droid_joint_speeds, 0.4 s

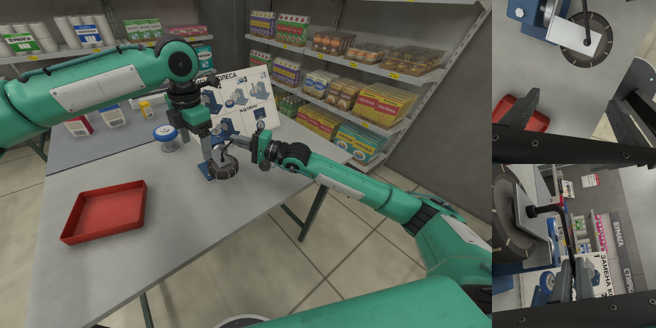R joints 44 47 -52 114 -126 13 99, 635 -80 1016, 61 79 0, 0 0 100, 6. L joints 101 22 -82 98 101 -101 20, 544 34 1074, 0 1 -100, -84 -55 0, 90. Torso joints 581. Base. Camera 137 -18 1377, 71 -15 -69, -20 -98 0

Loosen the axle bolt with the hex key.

[0.47, 0.14, -0.58, -0.09, 0.30, -0.35, -0.07, 1.00, 0.00, 0.00, 0.00, 0.00, 0.00, 0.00, 0.00, 0.18, 0.000, 0.000, 0.000, 0.000]
